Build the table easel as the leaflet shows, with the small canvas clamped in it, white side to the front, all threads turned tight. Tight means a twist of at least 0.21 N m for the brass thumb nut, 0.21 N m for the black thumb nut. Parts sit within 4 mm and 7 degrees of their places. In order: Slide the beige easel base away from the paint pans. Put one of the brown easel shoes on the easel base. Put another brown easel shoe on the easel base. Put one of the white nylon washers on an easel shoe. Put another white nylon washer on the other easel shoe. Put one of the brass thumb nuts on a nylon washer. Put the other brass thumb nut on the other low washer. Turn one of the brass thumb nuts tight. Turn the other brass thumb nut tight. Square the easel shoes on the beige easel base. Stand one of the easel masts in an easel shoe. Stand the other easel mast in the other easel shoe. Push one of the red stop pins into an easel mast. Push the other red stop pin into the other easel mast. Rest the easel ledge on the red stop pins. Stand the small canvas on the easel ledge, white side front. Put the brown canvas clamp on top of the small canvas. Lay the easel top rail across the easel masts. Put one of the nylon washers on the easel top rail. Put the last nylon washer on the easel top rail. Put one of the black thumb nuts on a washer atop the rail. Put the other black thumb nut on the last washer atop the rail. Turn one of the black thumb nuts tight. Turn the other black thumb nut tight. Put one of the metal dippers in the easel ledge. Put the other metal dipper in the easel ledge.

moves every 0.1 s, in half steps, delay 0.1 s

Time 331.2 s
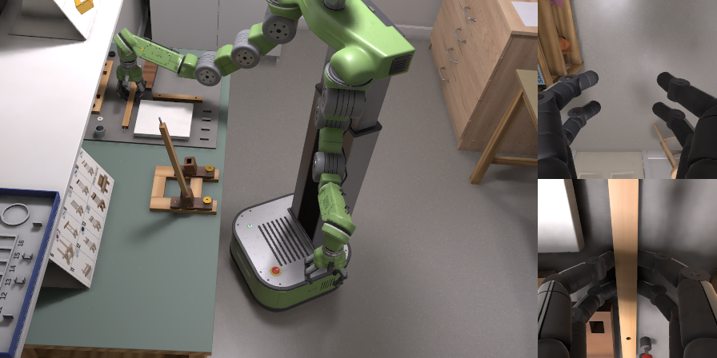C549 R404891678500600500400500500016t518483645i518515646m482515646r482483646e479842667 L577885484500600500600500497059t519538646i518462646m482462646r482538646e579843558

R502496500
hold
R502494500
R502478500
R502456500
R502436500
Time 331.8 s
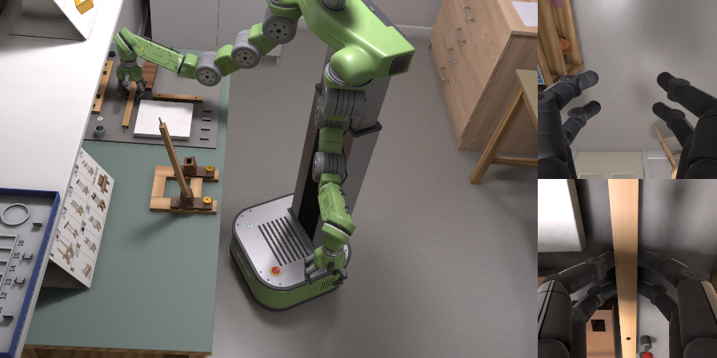C549 R404889678500600500400500500016t518483645i518515646m482515646r482483646e479842667 L577885484500600500600500497059t519538646i518462646m482462646r482538646e579843558

R501424496500496502500
R504430485501474508500
R506446475502450514500
R509454464505436517500
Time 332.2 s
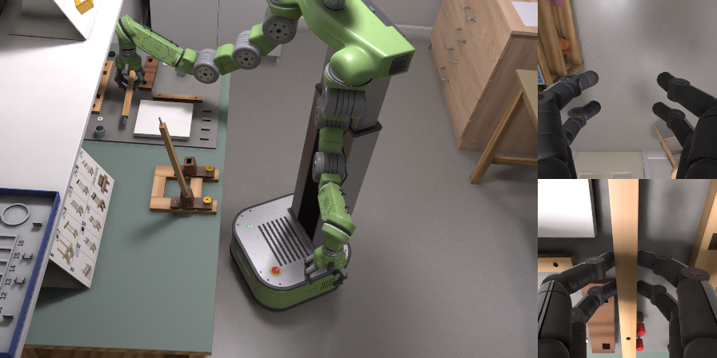C549 R404876677497600500400497492016t518483645i518515646m482515646r482483646e477839667 L577885484500600500600500497059t519538646i518462646m482462646r482538646e579843558

R510456458507432519500
R511458454509430519500
R510462450511430519500
R510462450515432518500
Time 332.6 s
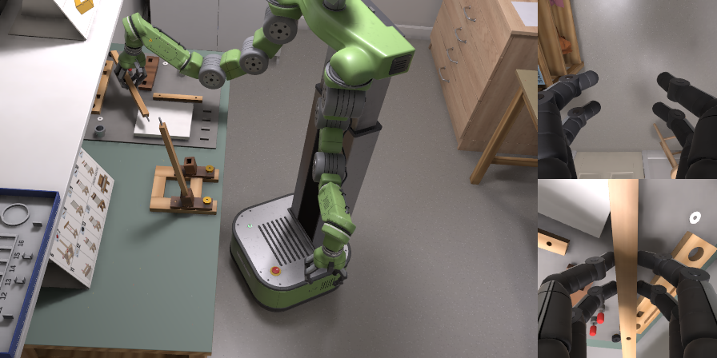C549 R405867668483599500417486446016t518483645i518515646m482515646r482483646e483842663 L577885484500600500600500497059t519538646i518462646m482462646r482538646e579843558

R512464448517432520500
R516464445519432519500
R518466445521434519500
R518464447523434521500
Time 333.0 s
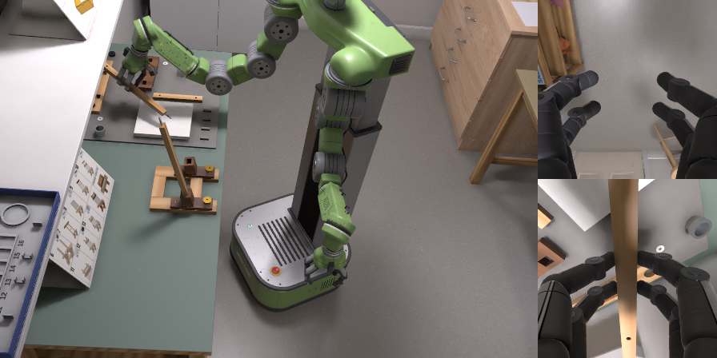C549 R407859657469595500455486412016t518483645i518515646m482515646r482483646e488845658 L577886484500600500600500497059t519538646i518462646m482462646r482538646e579843558

R520466446525436520500
R522466446529438520500
R524468446531438519500
R526468445533438519500
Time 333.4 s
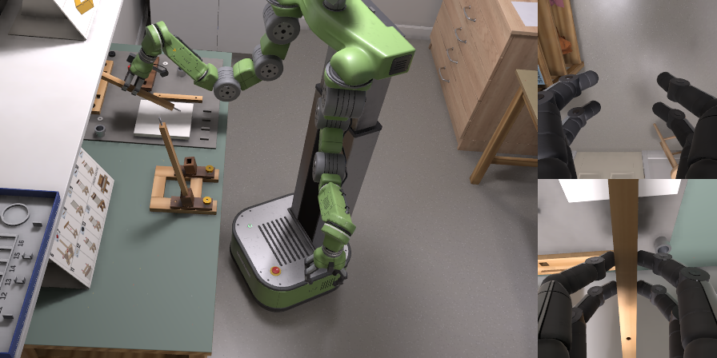C549 R410852645455589500502501400016t518483645i518515646m482515646r482483646e495847653 L577886484500600500600500497059t519538646i518462646m482462646r482538646e579843558

R530470445536440521500
R532470446538442520500
R532472448540444520500
R534470448542444520500
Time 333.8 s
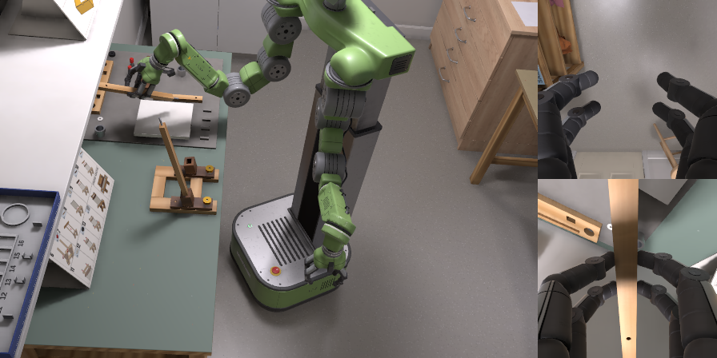C549 R416845633442582500542529414016t518483645i518515646m482515646r482483646e503850649 L577886484500600500600500497059t519538646i518462646m482462646r482538646e579843558

R536472448544446519500
R538472447546448519500
R541474449548450521500
R543474451550450521500
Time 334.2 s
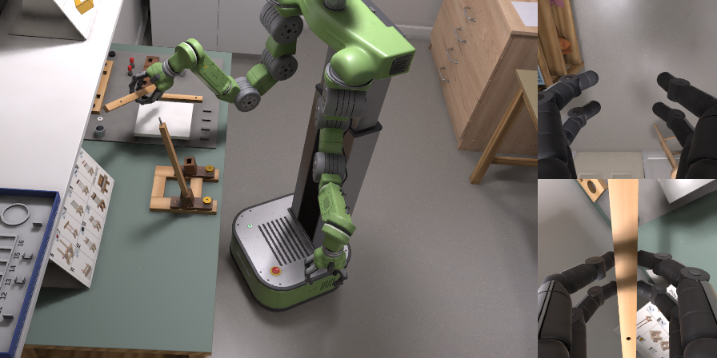C549 R423839622431573500563560450016t518483645i518515646m482515646r482483646e511851646 L577886484500600500600500497059t519538646i518462646m482462646r482538646e579843558

R545476452552454520500
R545476452554456520500
R545480452554458520500
R547480454556458520500
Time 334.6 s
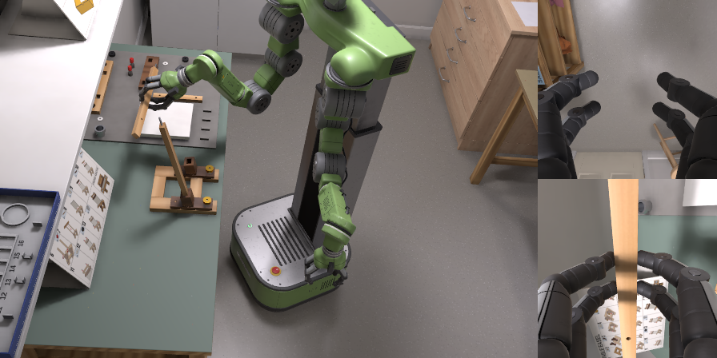C549 R432834611421561500561579500016t518483645i518515646m482515646r482484646e520852645 L577886484500600500600500497059t519538646i518462646m482462646r482538646e579843558

R550480456558460521500
R550480458558464521500
R550482458560466521500
R548486460562468521500
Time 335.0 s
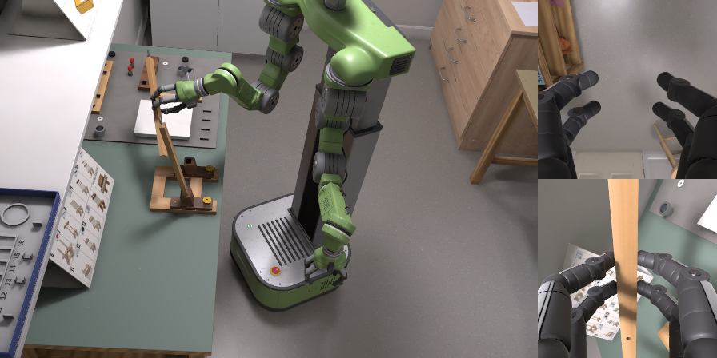C549 R441829601413549499542576549016t518483645i518515646m482515646r482484646e527853647 L577886484500600500600500497059t519538646i518462646m482462646r482538646e579843558

R548488460562470521500
R547490462564474520500
R543494465564476520500
R538498470564478520500
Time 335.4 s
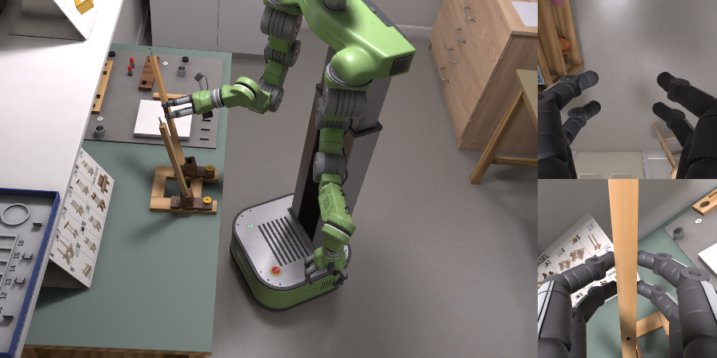C549 R451826592406535499518548586016t518483645i518515646m482515646r482484646e532853649 L577886484500600500600500497059t519538646i518462646m482462646r482538646e579843558

R532504473562480519500
R521510480551486514500
R510514488536492511500
R503510495519496507500
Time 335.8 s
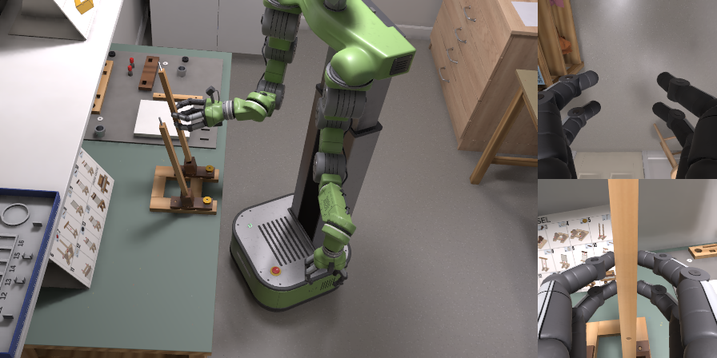C549 R458827586403523499501508600016t518483645i518515646m482515646r482484646e534853651 L577886484500600500600500497059t519538646i518462646m482462646r482538646e579843558

hold
R501500504
hold
hold
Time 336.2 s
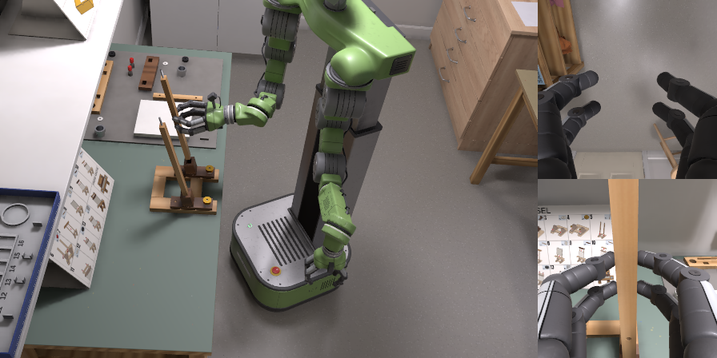C549 R458828585402520499499499600016t518483645i518515646m482515646r482483646e534853652 L577886484500600500600500497059t519538646i518462646m482462646r482538646e579843558

hold
R501500504
R499500504
hold
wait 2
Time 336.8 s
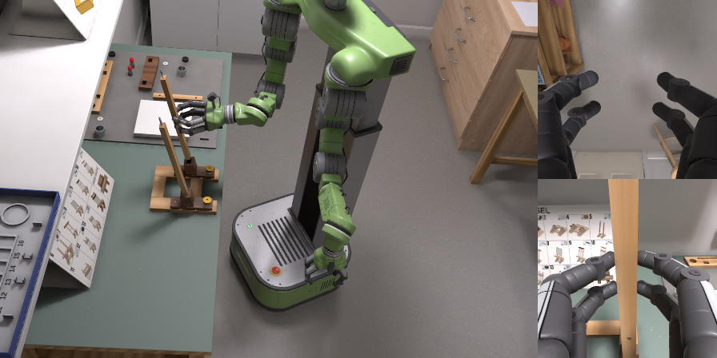C549 R458828586402520499499499600016t518483645i518515646m482515646r482483646e534853652 L577886484500600500600500497059t519538646i518462646m482462646r482538646e579843558

R505510503
R509520503
R506516501
hold
hold
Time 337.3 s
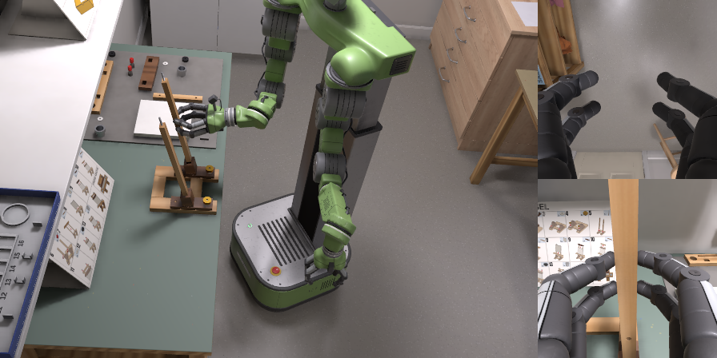C549 R459831586402520499499499600016t518483645i518515646m482515646r482483646e535854653 L577886484500600500600500497059t519538646i518462646m482462646r482538646e579843558

hold
R502504502
R504508501
R505510503
R503508504
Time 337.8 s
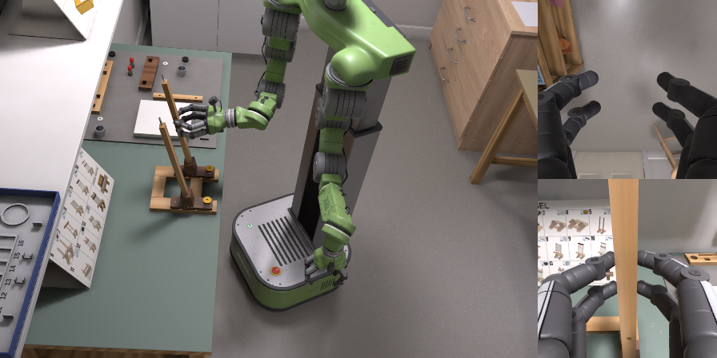C549 R459832585402520499499500600016t518483645i518515646m482515646r482483646e535854654 L577886484500600500600500497059t519538646i518462646m482462646r482538646e579843558

hold
hold
R500498502
R498490502
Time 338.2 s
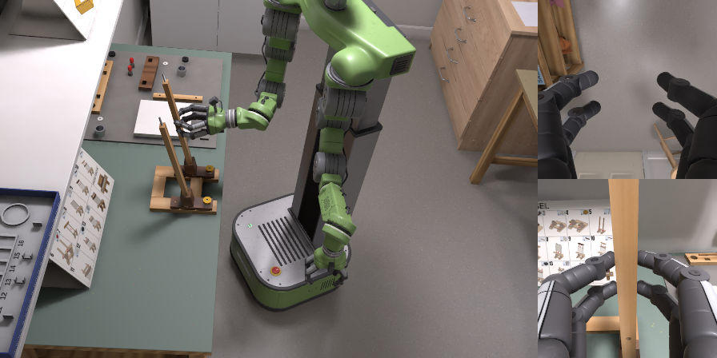C549 R459832586402519499499500600016t518483645i518515646m482515646r482483646e535854654 L577886484500600500600500497059t519538646i518462646m482462646r482538646e579843558

R498490502
hold
hold
R500502502498500500500
R500508502i500469484
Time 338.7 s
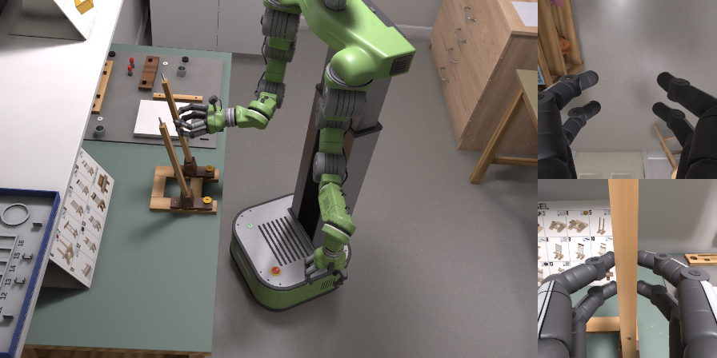C549 R459831585402520499499500600016t518483645i518515646m482515646r482483646e535854653 L577886484500600500600500497059t519538646i518462646m482462646r482538646e579843558

R500510502
R503508504
hold
hold
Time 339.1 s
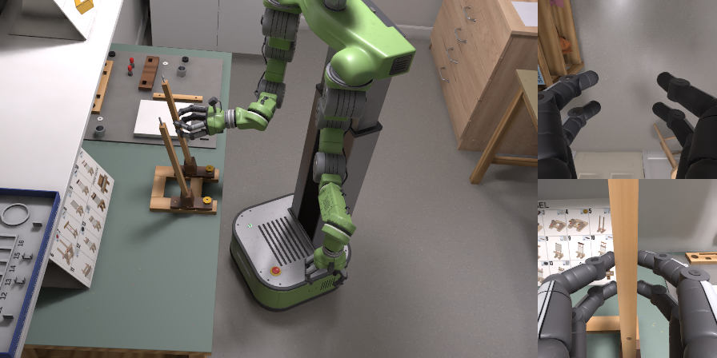C549 R459833585402520499499500600016t518483645i518515646m482515646r482484646e535854654 L577886484500600500600500497059t519538646i518462646m482462646r482538646e579843558

hold
R504514501
R509530503502500500500
R510538502
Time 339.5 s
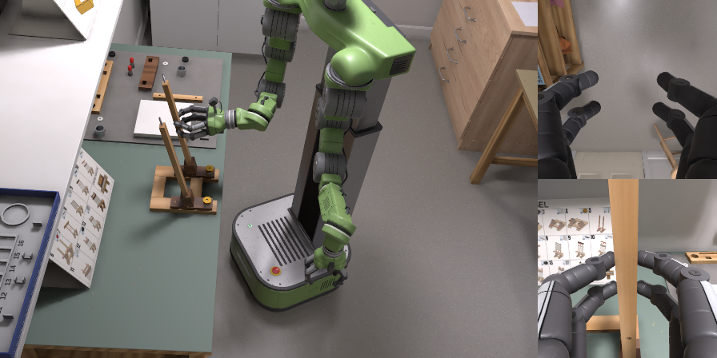C549 R459834585402520499499500600016t518483645i518515646m482515646r482484646e535854655 L577886484500600500600500497059t519538646i518462646m482462646r482538646e579843558

R509534503
R507526503
R505518503
hold
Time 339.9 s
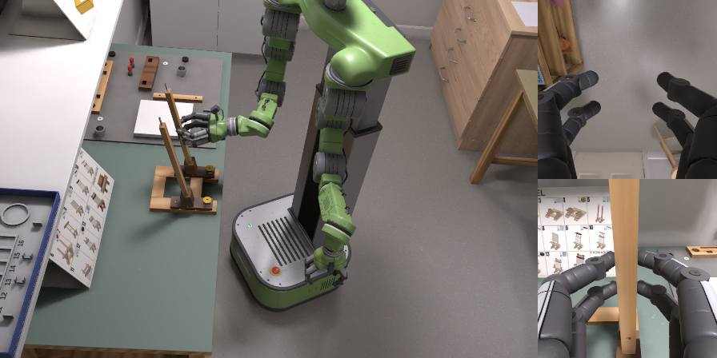C549 R461841585402520499499499600016t518484645i518515646m482515646r482483646e535855657 L577886484500600500600500497059t519538646i518462646m482462646r482538646e579843558

hold
R502500502
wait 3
Rt500512495i500483493m500483493r500518493
Rt499500500i500499500m500499500r500501500
Rt500499500i500501500m500501500r500499500
Rt500498500i500501500m500501500r500499500
Rt500498500i500501500m500501500r500499500
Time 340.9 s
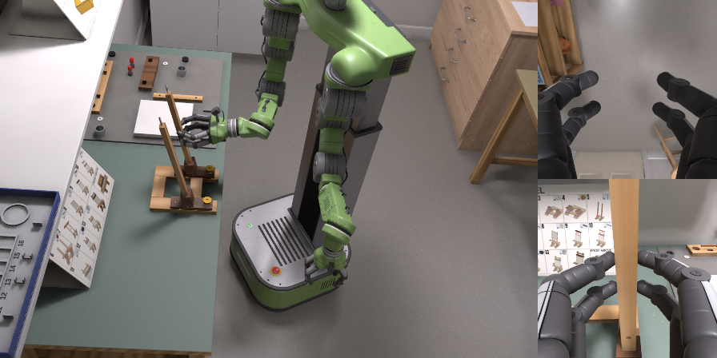C549 R461843585402520499499499600020t518482646i518517646m482517646r482481646e535856658 L577886484500600500600500497059t519538646i518462646m482462646r482538646e579843558

Ri500501500m500501500r500499500
Rm500501499r500499499
Rt500500499
R513496504t500501500
R535492503t501500500i500502500m500503500r500499500
